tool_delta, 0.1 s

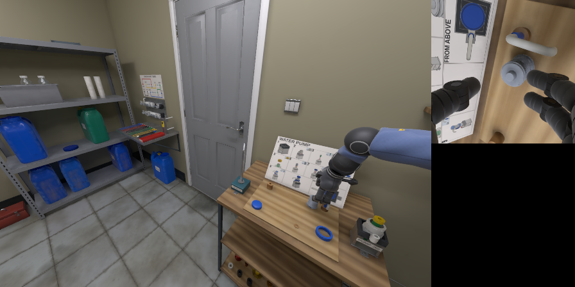R 503 512 541, 16 90 40, -42 43 -80, 55, tips 0 -40 176, 15 38 178, -15 38 178. Base. Camera 640, 0 42 91, 100 1 0

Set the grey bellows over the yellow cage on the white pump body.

R500497510470503500501t500499500i500501500m500500500 B500500500
